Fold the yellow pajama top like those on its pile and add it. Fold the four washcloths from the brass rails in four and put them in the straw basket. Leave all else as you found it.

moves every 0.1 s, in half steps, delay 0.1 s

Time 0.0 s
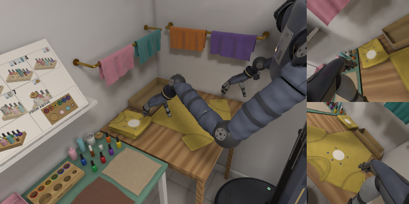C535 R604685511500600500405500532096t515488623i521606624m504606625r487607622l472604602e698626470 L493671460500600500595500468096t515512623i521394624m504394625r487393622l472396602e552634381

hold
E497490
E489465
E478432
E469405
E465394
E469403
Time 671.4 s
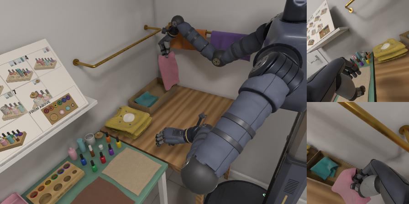C535 R509641568506599486427514566000t520534625i522550626m503545624r488547622l473549609e582631522 L500685425464589527588542478031t515476624i521430626m504430625r487429622l472427609e520622334

hold
hold
hold
hold
hold
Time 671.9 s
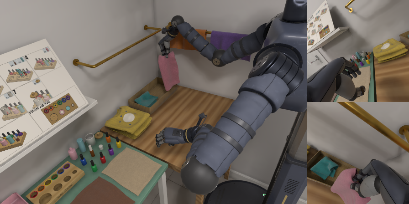C535 R509641568506599486427514566000t520534625i522550626m503545624r488547622l473549609e582631522 L500685425464589527588542478031t515476624i521430626m504430625r487429622l472427609e520622334

hold
hold
hold
hold
hold
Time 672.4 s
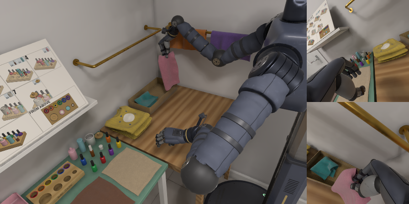C535 R509641568506599486427514566000t520534625i522550626m503545624r488547622l473549609e582631522 L500685425464589527588542478031t515476624i521430626m504430625r487429622l472427609e520622334

hold
hold
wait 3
R499500503
R495500504501498502500e507496510
R493502508501496502500
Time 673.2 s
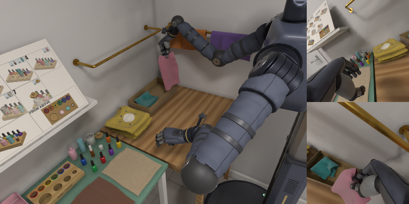C535 R509641568506599486427514566000t520534625i522550626m503545624r488547622l473549609e582631522 L501685425464589527588542478031t515476624i521430626m504430625r487429622l472427609e520622334

R492504511503496501500
R490504511504496503500
R488504512503496505500
R488504512503494505500
R488502512504494503500
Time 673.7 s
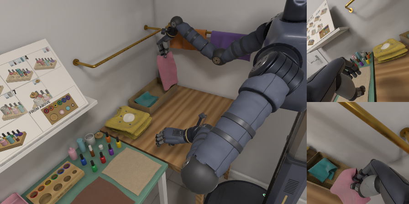C535 R507642571504599488424511564000t520534625i522550626m503545624r488547622l473549609e582630524 L500685425464589527588542478031t515476624i521430626m504430625r487429622l472427609e520622334

R486504513504494503500
R485502511502494504500
R487504511502496504500
R489502510504496503500
R493502508
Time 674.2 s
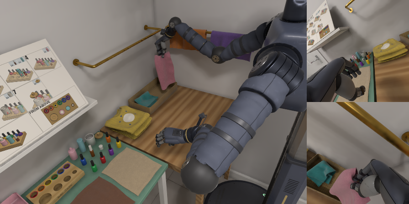C535 R503643574501599490420507560000t520535625i522550626m503545624r488547622l473549609e581628525 L500685425464589527588542478031t515476624i521430626m504430625r487429622l472427609e520622334

R496500506502498504500
R499502503
hold
hold
hold
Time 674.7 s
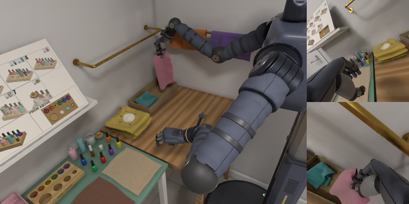C535 R502643575500600491419505559000t520535625i522550626m503545624r488547622l473549609e581627525 L501685425464589527588542478031t515476624i521430626m504430625r487429622l472427609e520622334

hold
R500504500e498502501 L500504500e500504500
R500516500e498516501 L500518500e500518500
R500534500e498532501 L500534500e500534500
R500546500e500542500 L500546500e500544500
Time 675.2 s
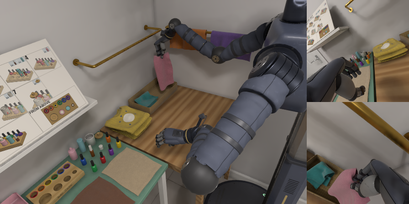C535 R502645575500600491419505559000t520535625i522550626m503545624r488547622l473549609e581629525 L500687425464589527588542479031t515476624i521430626m504430625r487429622l472427609e520623334

R500552500e502544499 L500550500e501546502
R500546500e500542500 L502546499e501544502
R502536499e498538501 L502538499e499540498
R502522499e495532504 L500524500e498534496
hold
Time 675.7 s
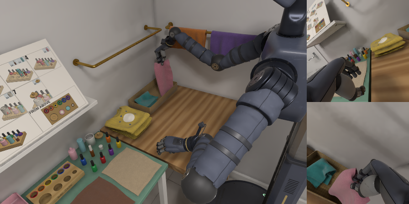C535 R502656575500600491419505559000t520535625i522550626m503545624r488547622l473549609e582640525 L501698425464589527588542478031t515476624i521430626m504430625r487429622l472427609e520635335

hold
R500498500
hold
hold
hold
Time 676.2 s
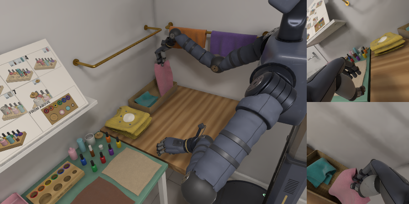C535 R502658575500600491419505559000t520535625i522551626m503545624r488547622l473549609e581642525 L500700425464589527588542479031t515476624i521430626m504430625r487429622l472427609e520637334

R502504499499500498500
R504508498
R506512499
R506514499
R504516500
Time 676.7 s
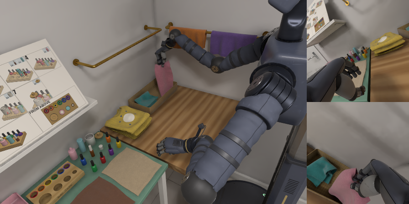C535 R502660575500600491419506559000t520535625i522550626m503545624r488547622l473549609e582643525 L500700425464589527588542478031t515476624i521430626m504430625r487429622l472427609e520637334

R503516501
R498516505
R494516510
R489516510501498502500
R487514511
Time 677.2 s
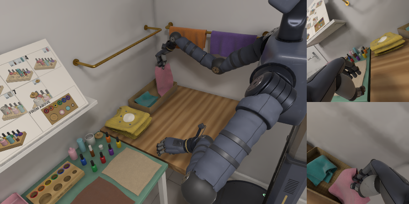C535 R502664576500600491419506559000t520535625i522550626m503545624r488547622l473549609e583644525 L500700425464589527588542478031t515476624i521430626m504430625r487429622l472427609e520637334

R487514511504500503500
R486514509
R487516506504500503500
R488514508503500505500
R490516507503500505500
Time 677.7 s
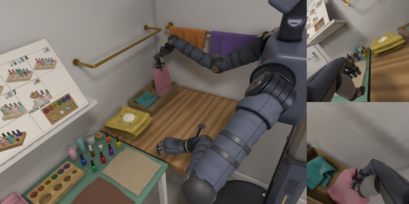C535 R499668579498600493419503559000t520535625i522551626m503545624r488547622l473549609e582643525 L500700425464589527588542478031t515476624i521430626m504430625r487429622l472427609e520637334

R488514508503500505500
R488514508504500505500
R488514508
R490514507504500503500
R490510507502500504500
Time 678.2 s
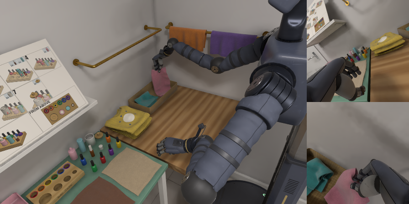C535 R496672581495600496419498559000t520535625i522551626m503545624r488547622l473549609e581643525 L500700425464589527588542478031t515476624i521430626m504430625r487429622l472427609e520637334

R491508504502500504500
R493504503
hold
hold
hold
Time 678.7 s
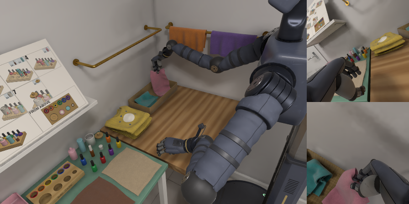C535 R493674582492600497419496559000t520535625i522551626m503545624r488547622l473549609e580642525 L500700425464589527588542478031t515476624i521430626m504430625r487429622l472427609e520637334

hold
R501502502501502502500
R500506504504502503500
R500510509504502505500
R499512512504502505500
R499514512505504506500
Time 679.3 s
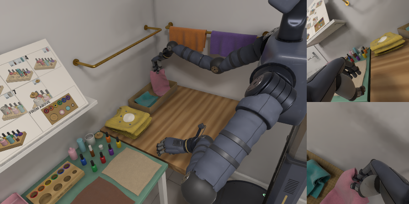C535 R493675584490599499420492560000t520535625i522551626m503545624r488547622l473549609e581643524 L500700425464589527588542478031t515476624i521430626m504430625r487429622l472427609e520637334

R499514512506504508500
R499514512506504508500
R499514512506504508500
R501516511505504506500
R501518511506504508500
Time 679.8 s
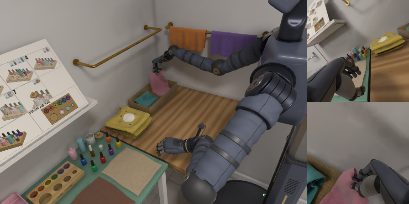C535 R492679587483598505423484562000t520535625i522551626m503545624r488547622l473549609e583646523 L500700425464589527588542478031t515476624i521430626m504430625r487429622l472427609e520637334

R501516511507504510500
R502518508509504509500
R502518508510504511500
R502520508510504511500
R503520510510506511500
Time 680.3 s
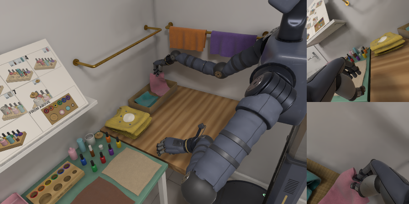C535 R492684590475596513427473563000t520535625i522551626m503545624r488547622l473549609e586650522 L500700425464589527588542478031t515476624i521430626m504430625r487429622l472427609e520637334

R503520510510506511500
R503520507510504511500
R504518505512504512500
R504520503512504512500
R502518499512504512500
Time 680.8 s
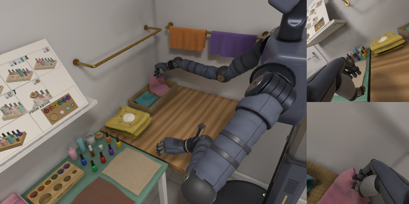C535 R493689592467592522433461563000t520536625i522552626m503545624r488547622l473549609e589654519 L500700425464589527588542478031t515476624i521430626m504430625r487429622l472427609e520637334

R505518496512504512500
R509518491513504514500
R512518492512504512500
R512516492510502511500
R510510493509502509500
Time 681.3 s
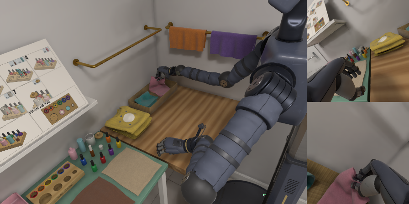C535 R494694591457584534441446560000t520536625i522552626m503545624r488547622l473549609e592660513 L500700425464589527588542478031t515476624i521430626m504430625r487429622l472427609e520637334

R509508496507502505500
hold
R502502499
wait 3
R501498497502500504500
R503496496504500505500
